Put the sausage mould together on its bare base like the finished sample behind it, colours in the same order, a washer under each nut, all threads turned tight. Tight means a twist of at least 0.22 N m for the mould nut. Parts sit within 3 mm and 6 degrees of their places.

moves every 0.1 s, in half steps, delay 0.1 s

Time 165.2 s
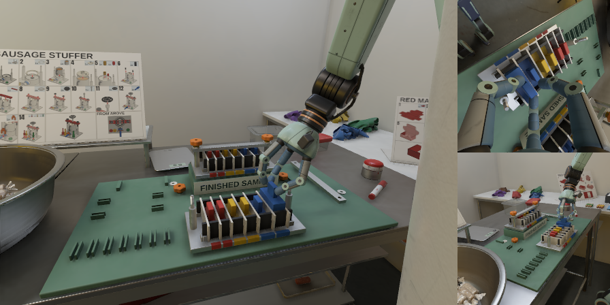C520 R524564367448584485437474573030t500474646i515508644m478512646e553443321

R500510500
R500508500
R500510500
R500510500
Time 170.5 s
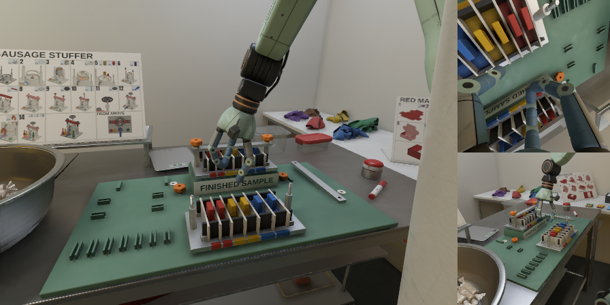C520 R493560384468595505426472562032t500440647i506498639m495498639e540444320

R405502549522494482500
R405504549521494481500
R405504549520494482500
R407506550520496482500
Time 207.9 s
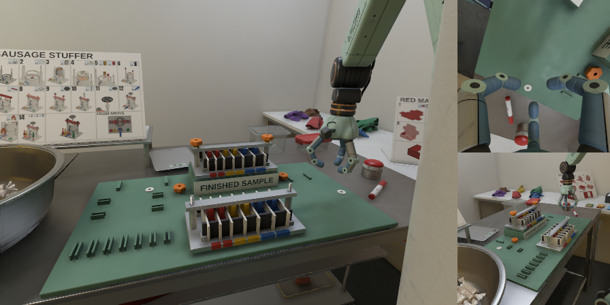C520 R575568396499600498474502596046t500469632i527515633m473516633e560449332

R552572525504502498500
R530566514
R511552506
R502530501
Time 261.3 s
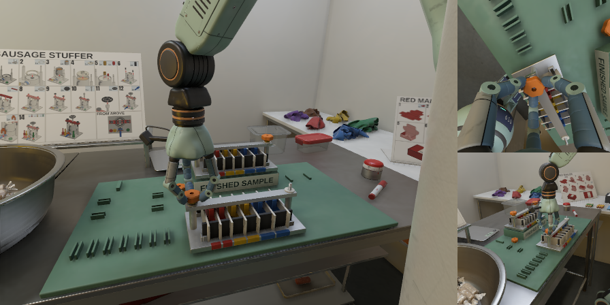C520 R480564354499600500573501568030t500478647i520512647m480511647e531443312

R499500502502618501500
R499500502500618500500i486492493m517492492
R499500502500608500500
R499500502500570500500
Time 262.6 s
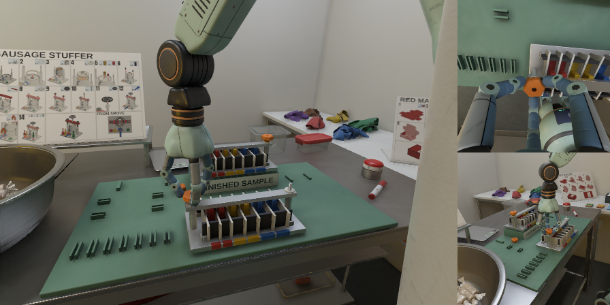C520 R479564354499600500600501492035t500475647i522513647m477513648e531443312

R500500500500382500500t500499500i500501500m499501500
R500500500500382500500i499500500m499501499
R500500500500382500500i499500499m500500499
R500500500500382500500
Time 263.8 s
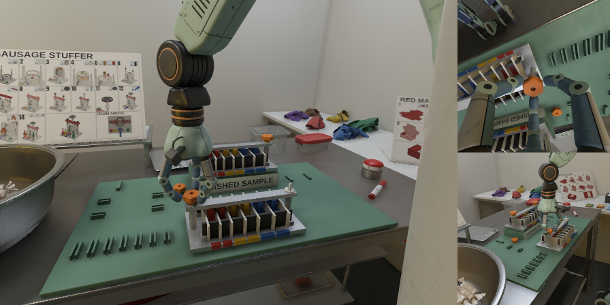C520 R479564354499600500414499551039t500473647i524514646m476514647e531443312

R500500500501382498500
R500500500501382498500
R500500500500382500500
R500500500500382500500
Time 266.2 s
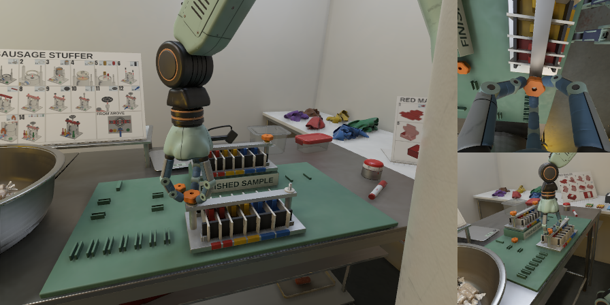C520 R479565354500600500473500404030t500478646i521512646m481511646e530444312

R500500500500618500500
R498500499499618502500
R498500499499618502500
R498498499500616500500
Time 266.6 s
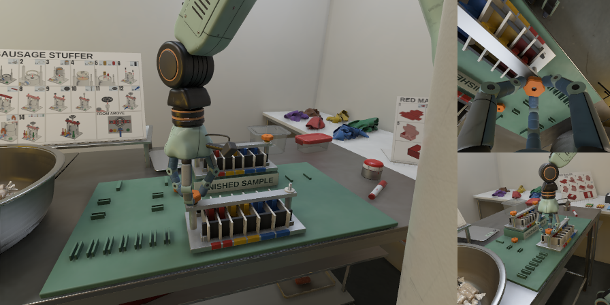C520 R480565354499600500408499461030t500477646i521511646m480511646e530444312

R497500500500618500500
R497500500500616500500
R497498500500616500500
R497500500502618501500
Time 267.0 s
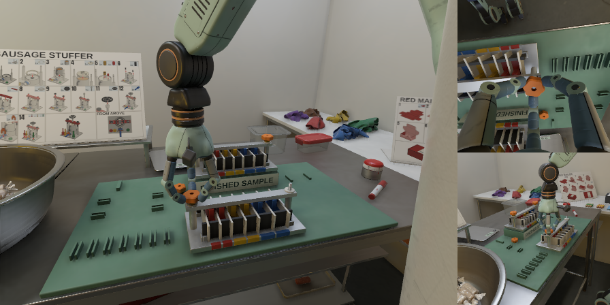C520 R480565354500600500412500547030t500477646i520511646m480511646e530444312

R497500500500620503500
R497498500500616503500
R497500500500618500500
R497500500500618500500
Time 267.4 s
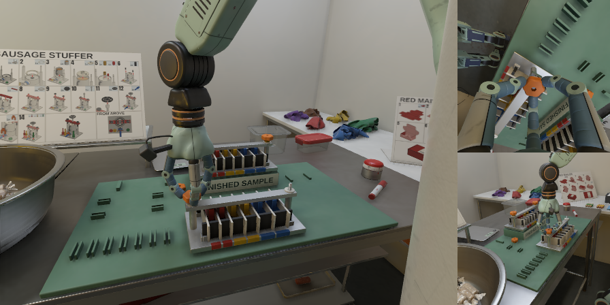C520 R480565354499600500482500598030t500477646i520511646m480510646e531443312

R499498502502616501500
R499500502502618501500
R499500502499618502500
R499498502499618502500
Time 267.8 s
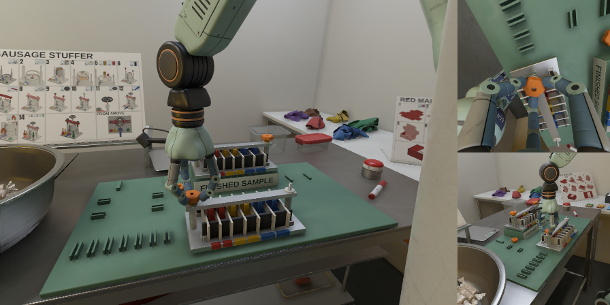C520 R480565354499600500565500576030t500478646i520512646m480511646e530443312

R499500502500618500500
R499500502500616500500
R499500502500618500500
R499500502500610500500
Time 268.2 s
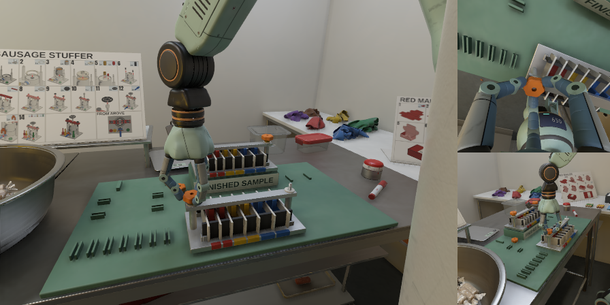C520 R479565354499600500600501497030t500478646i520512646m480511646e530444312

R499500502500568500500
R499500502500524500500
hold
hold
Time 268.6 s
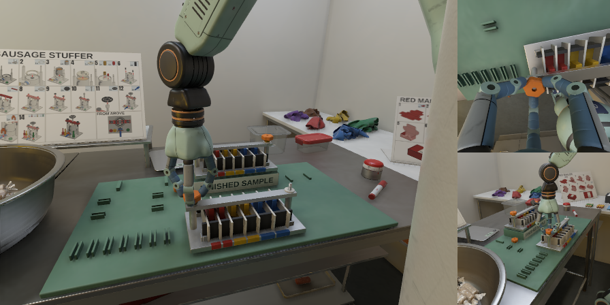C520 R479565354499600500590501457030t500478646i520512646m480511646e530444312

Rt500508497i491494496m511494495
R500498500503490500500t500503499i497498499m504498499
R500500500503450500500t500499500i501500500m499500500
R500500500500406500500t500497500i503501500m498502500
R500500500498386499500
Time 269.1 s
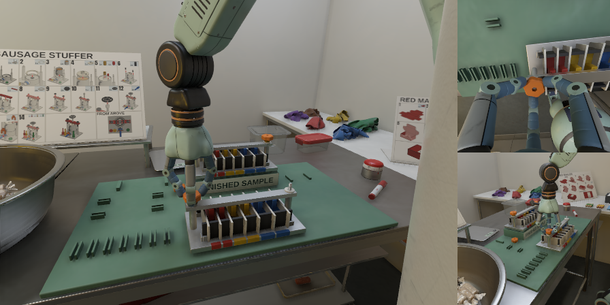C520 R479565354499600501596501472032t500477646i521513647m478511647e530443312

R500500500500384500500
R500500500500384500500t500499500i500500499
R502500501500384500500i499500500
R502500501500382500500
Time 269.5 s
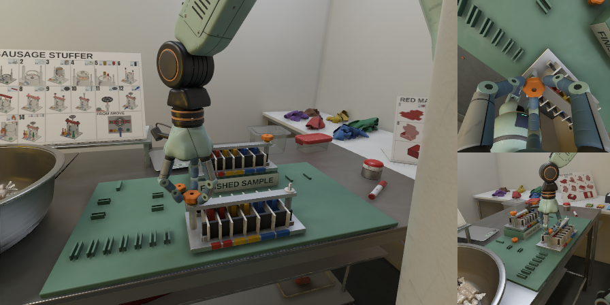C520 R479565354499600500583501555037t500475646i523514646m477513647e531443312

R500500500500384500500i500500501m499500500
R500500500501382498500t500499500i501500500
R500500500501382498500
R500500500500382500500
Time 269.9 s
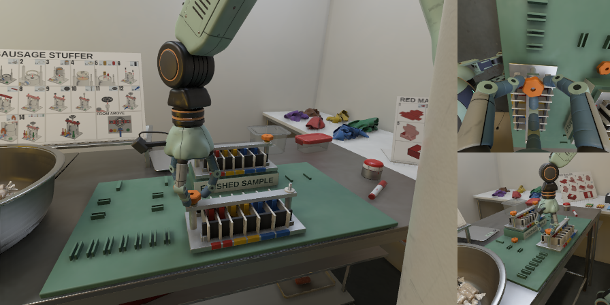C520 R479565354499600500509500600037t500474646i523514647m476513647e531443312

R500500500500382500500
R500500500500382500500
R500500500501382498500
R500500500501384498500
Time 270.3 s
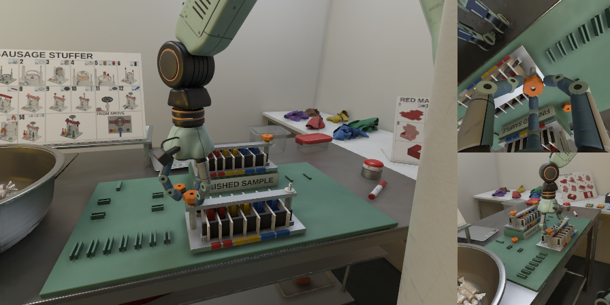C520 R479565354499600500427499569038t500473646i523514646m476513647e531443312

R500500500498384499500
R500500500498384499500
R500500500500382500500
R500500500502382501500
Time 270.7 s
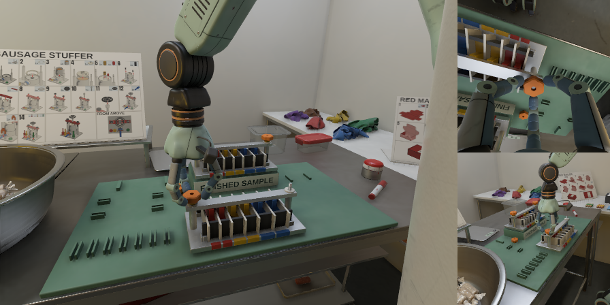C520 R480565354500600500401499487038t500473646i523514646m476513647e530444312

R500500500501382498500
R500500500501382498500
R498500499500384500500
R500500500500384500500
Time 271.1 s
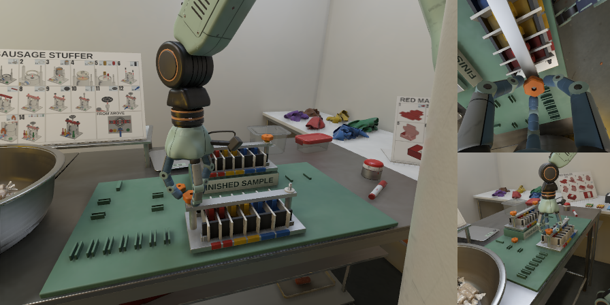C520 R479565354500600500449500414038t500473646i523514646m476513647e530444312

R500500500500382500500
R500500500500382500500
R500500500500392500500
R500500500500432500500
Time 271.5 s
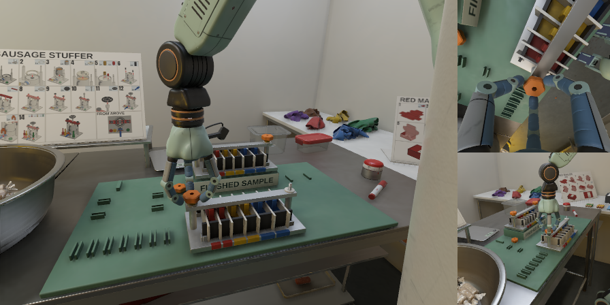C520 R479565354499600500534500406038t500473646i523514646m476513647e530444312

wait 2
R500500500500500500500
hold
Rt500504500i497498500m505498499
hold
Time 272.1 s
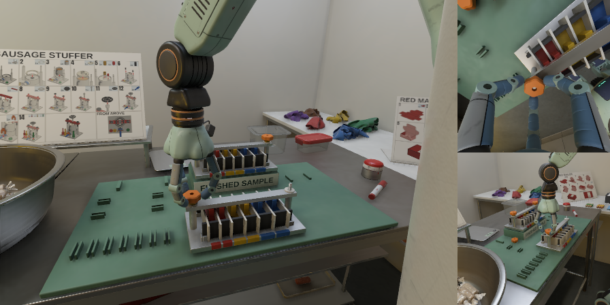C520 R479565354499600500561500421038t500473646i523514646m476513647e530444312

Rt500504500i497498500m505498500
Rt500499500i500499500m501500500
R500500500500502500500t500507497i490494496m510494496
Rt500516493i480489489m520488489
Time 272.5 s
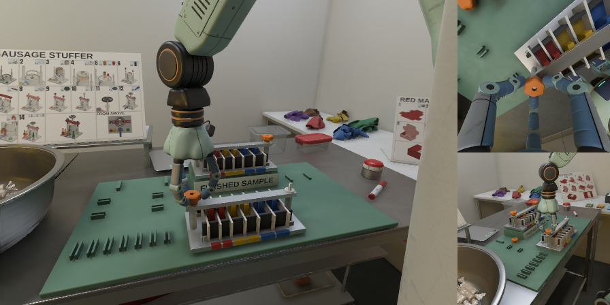C520 R479565354499600500561500420034t500476646i522513647m479512647e530444312

R500500500500510500500t500521490i473485484m526485484
R500500500500548500500
R500500500500592500500
R500498500500612500500i475486485
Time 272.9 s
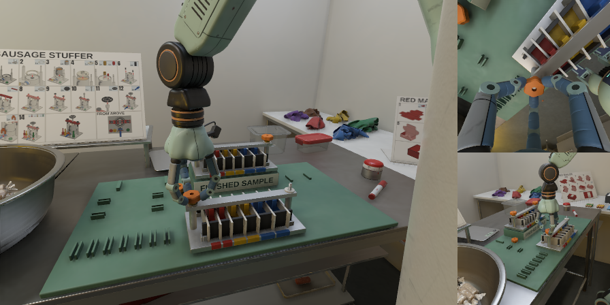C520 R479565354499600500537500407029t500478646i520512646m481511646e530444312

R500498500500614500500
R500500500500618500500
R500500500500618500500
R500498500500616500500
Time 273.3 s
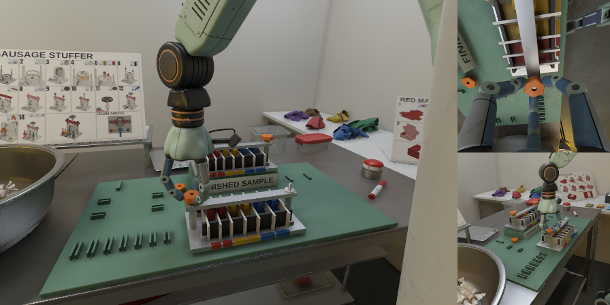C520 R480565354499600500452500412029t500478646i521511646m481511646e530444312

R498498499500618500500
R498500499500618500500
R498500499499616502500
R497498500499618502500
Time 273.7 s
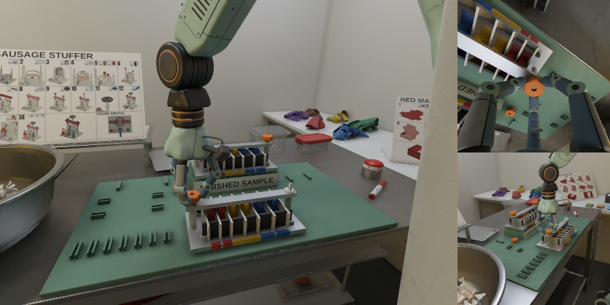C520 R480565354500600500402500482029t500478646i520511646m481511646e530444312

R497498500500618500500
R497500500500618500500
R497500500502616501500
R497498500502618501500
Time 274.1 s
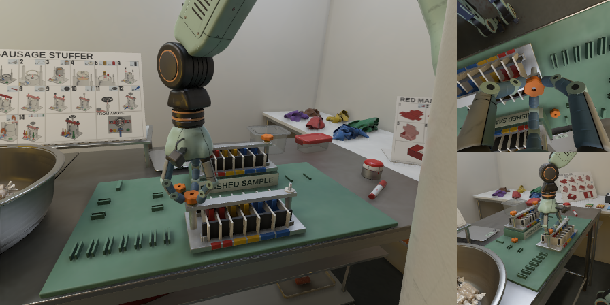C520 R480565354500600500425500566029t500478646i521511646m481511646e530444312

R497498500499618502500i474489485m523484485
R496500502499618502500
R496500502502620501500
R496498502502620501500
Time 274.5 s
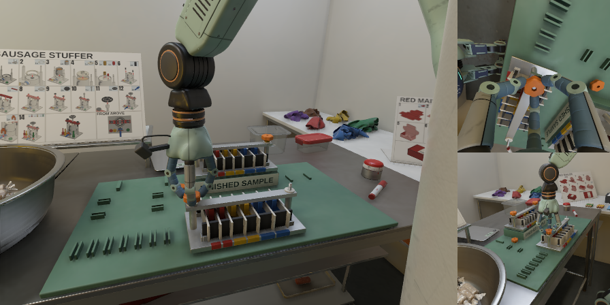C520 R480565354500600500503500600030t500478646i522509646m482513646e530444312

R496498502500614500500i471493486m522481485
R499498502500586500500i471498487m519476485
R499498502502556501500i470501487m516472485
R503498500502544501500i472505488m515469484
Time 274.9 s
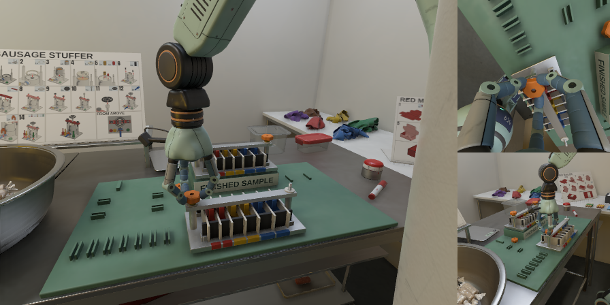C520 R479565354499600500568500573028t500479645i520501644m486520645e530444312

R503498500500542500500i473507489m513467484
R501500498500488500500i473508489m512465484
Rt501520490i473509489m512464483
R503500497500490500500t501520490i474509489
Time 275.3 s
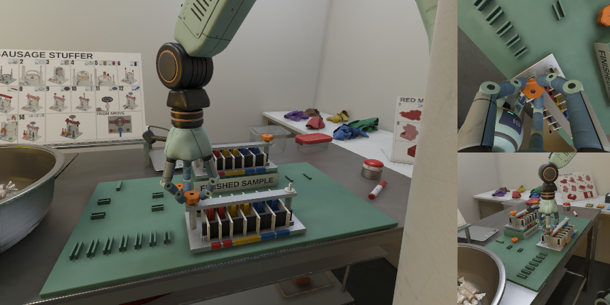C520 R479565354499600501573500569027t500479645i518504644m484519646e530444313

hold
Rt501520490i475508490
R501500498500500500500
hold
hold
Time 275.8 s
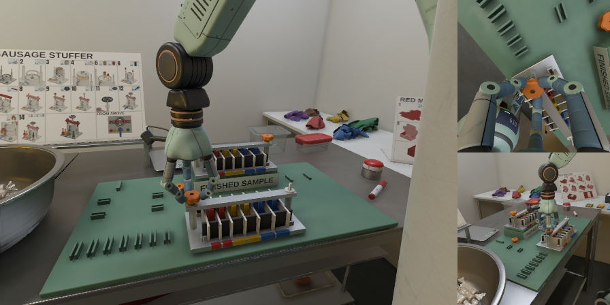C520 R479565355499600501572500570028t500479645i517507644m482518646e530444313

hold
R500500500500500500500
hold
hold
hold
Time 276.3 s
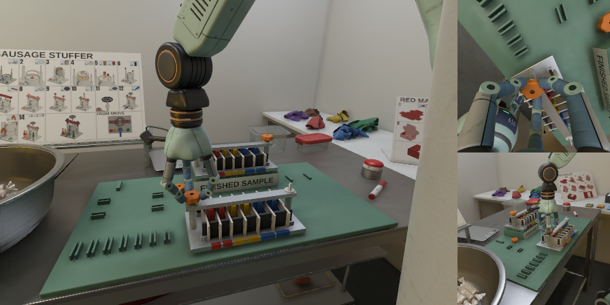C520 R479565355499600501571500571028t500479645i516508645m482518646e530444313

Rt501516492i481502492m515472487
Rt500506498i494500498m508492497
Rt500499500i501500500m499500500
Rt500497500i502502500m497501500
Rt500496500i503504500m495501500
Rt500492500i508507501m492500500
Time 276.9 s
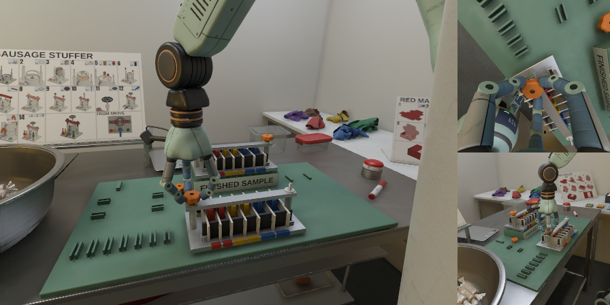C520 R479565355499600501571500570033t500476646i519508645m480520646e530444313

Rt500494500i508507501m492498500
Rm496496500
R500496500t500499501i503502501
R501474498500502500500
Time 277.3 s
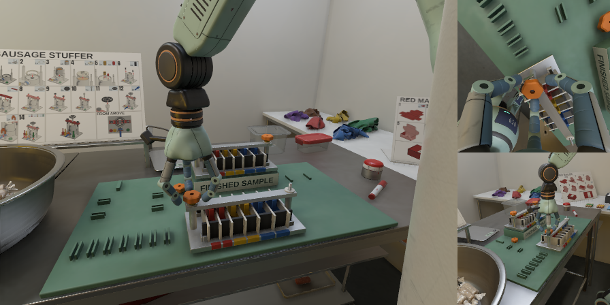C520 R479565355499600501571500570047t500469646i526515646m473517646e530444313

R501448498
R497428513500486500500
R490420531498466499500
R482444550498448499500
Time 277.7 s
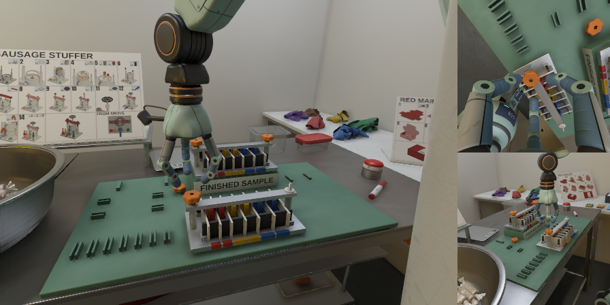C520 R478553356499600501566500575047t500469647i527516647m473516646e534441309

R478478562500436497500
R477498566501430498500
R477500566500430500500
R478500565500430500500
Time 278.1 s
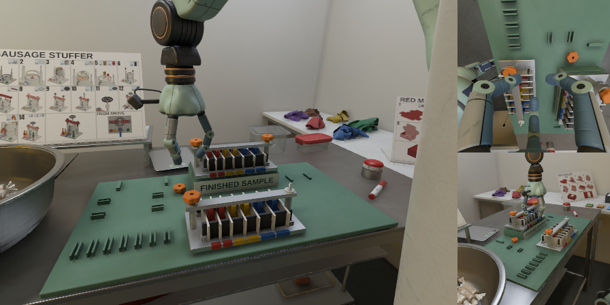C520 R474547370500600500523500597047t500469647i527516647m473516646e531444314

R477500566501430498500
R477500566501430498500
R478502565500430500500
R478506565500430500500
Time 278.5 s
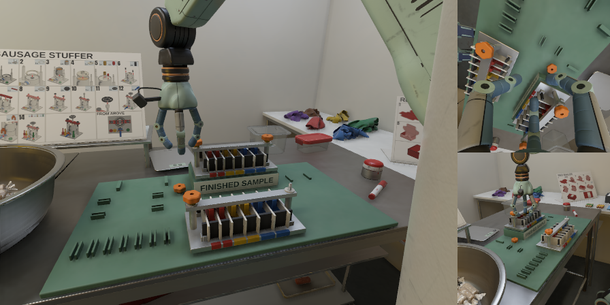C520 R469547384500600500470500595047t500469647i527516647m473516646e524451323

R476516563500432500500
R481552552500446500500
R488592537502462501500
R492610522502476501500
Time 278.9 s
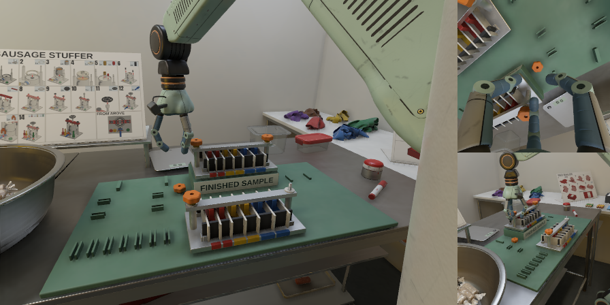C520 R465556397500600500432501573047t500469647i527516647m473516646e518460333

R497608510502488501500
R499584504
R500560500501498498500
R501532498
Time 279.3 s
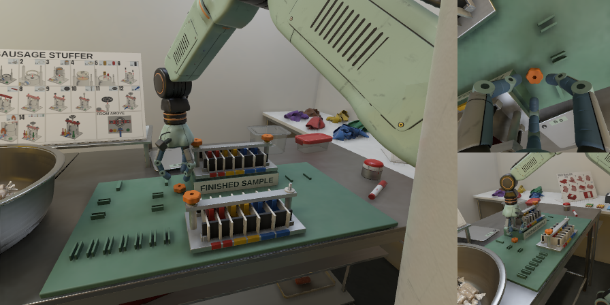C520 R464576399500600500425500567047t500469647i527516647m473516646e513470340

hold
hold
hold
hold
R497512500500500503500
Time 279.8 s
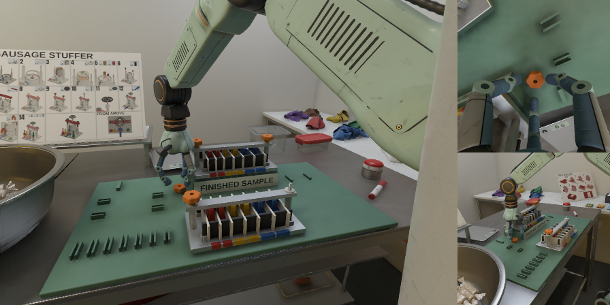C520 R464579399501600500425500566047t500469647i527516647m473516646e512471341

R496524502
R497528500499500502500
R500526500
R500516500
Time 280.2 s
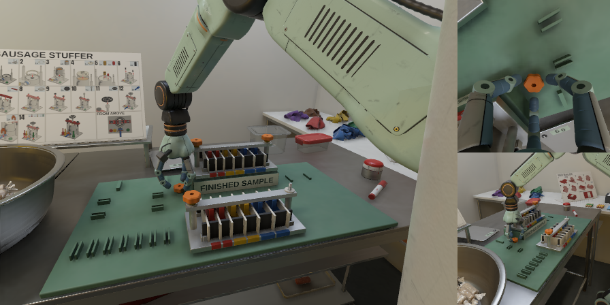C520 R463583399499600500425500566047t500469647i527516647m473516646e511473342

hold
R500500500
hold
Rt500506500i496498500m503497500
hold
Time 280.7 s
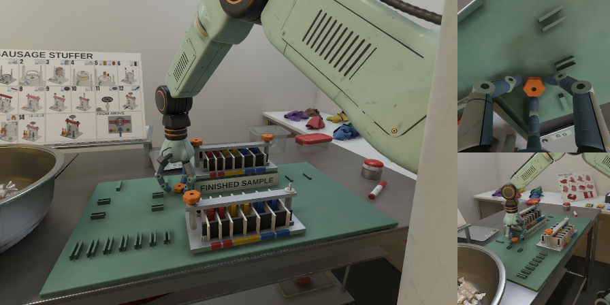C520 R463585399499600500425499566047t500469647i527516647m473516646e511474343

Rt500506500i496498500m503498501
Rt500506500i496498500m504498501
Rt500506500i496497500m504498500
Rt500506500i496497500m505497500
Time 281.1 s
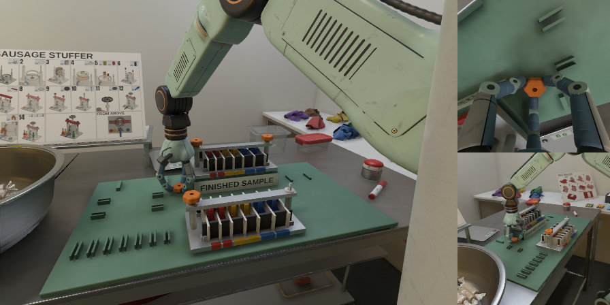C520 R463585399499600500425500566035t500477647i522513647m477513647e511474343

Rt500502499i498499499m503498499
Rt500505497i494496497m507496497
Rt500508496i489494495m511493495
Rt500510496i488493495m512493495
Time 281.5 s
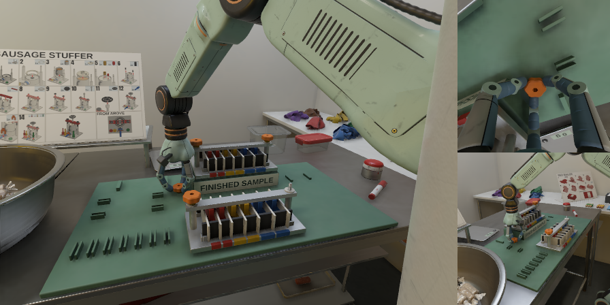C520 R463585399499600500425500566032t500479647i522512647m478513647e511474343

R500496500t500509496
R500472500
R500442500
R504410498500498500500m512493495
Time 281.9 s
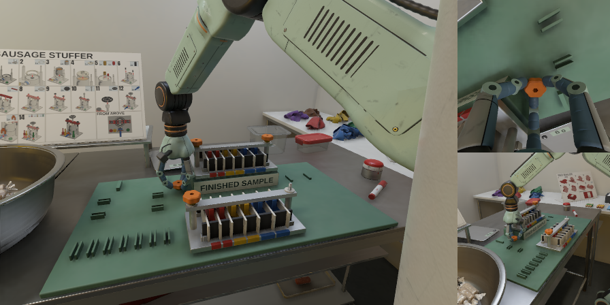C520 R463581399499600500425499566031t500479646i521512646m479512647e511473342

R508392496500496500500
R512384495500492500500
R522384492498484499500
R542398483498470499500
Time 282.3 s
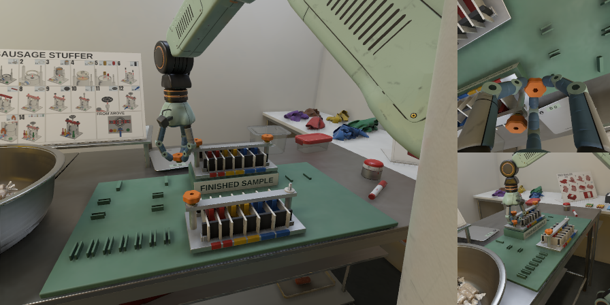C520 R466557398499600500422499562031t500479646i521512646m479512647e517463336

R564420472498456499500
R584452463498442499500
R597484460500434500500
R601500459498430499500
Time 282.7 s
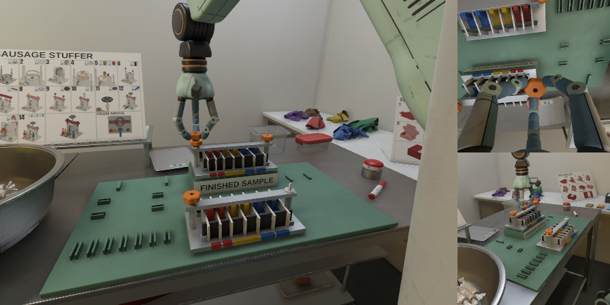C520 R481543392499600500405499530031t500479646i521512646m479512647e528451326

R601502459498428499500
R598502459498428499500
R598502459498430499500
R598500459498430499500
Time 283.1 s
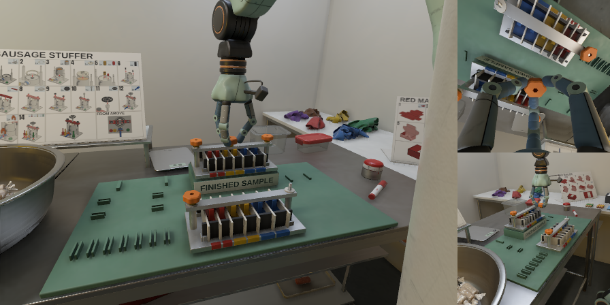C520 R503543383499600500403499476031t500479646i521512646m479512647e540442315

R600500457500430497500
R601504459500428497500
R596514462498430499500
R578544468498442499500
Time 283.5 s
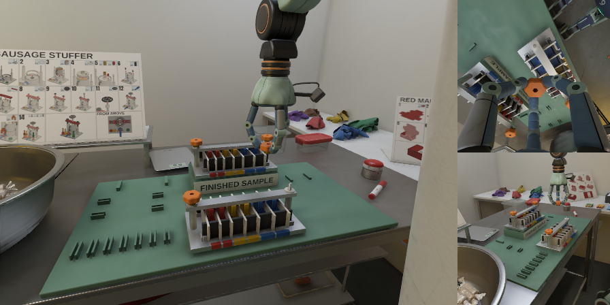C520 R525544374499600500429499430031t500479646i521512646m479512647e549437303

R555570478500460497500
R530572488500478497500
R511554496500492500500
R501528498500498500500
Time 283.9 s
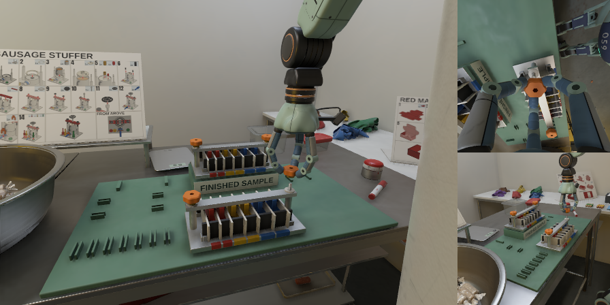C520 R536557370500600499449499414031t500480646i521512646m479512647e550437304

hold
R500502500t500508497i488494495m512494495
hold
hold
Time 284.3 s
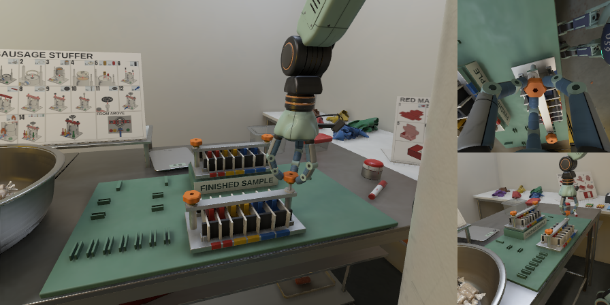C520 R536560369500600499450499414031t500479646i521512646m479512647e549438306

hold
hold
R500500503
R502504507497500503500
R502506507
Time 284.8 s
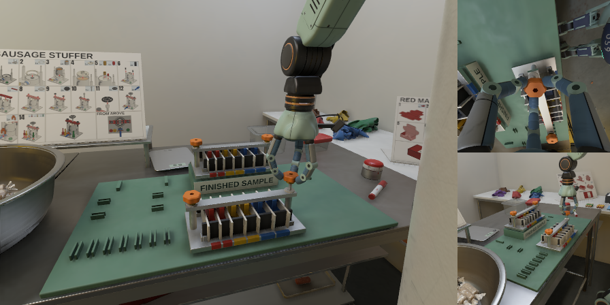C520 R536560370500600499450499414031t500479646i521512646m479513647e549438306

R502508504
R500508500
R500500500
hold
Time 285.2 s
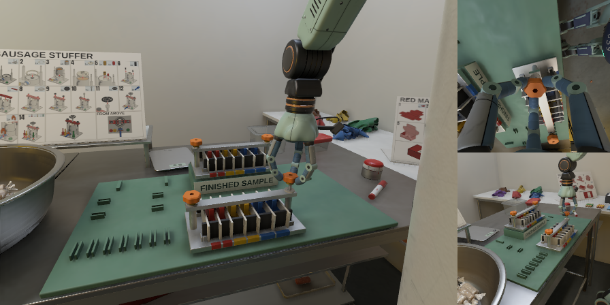C520 R536561371499600498450498414031t500479646i521512646m479512647e549439308

R500500500
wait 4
R501500498
hold
R500502497
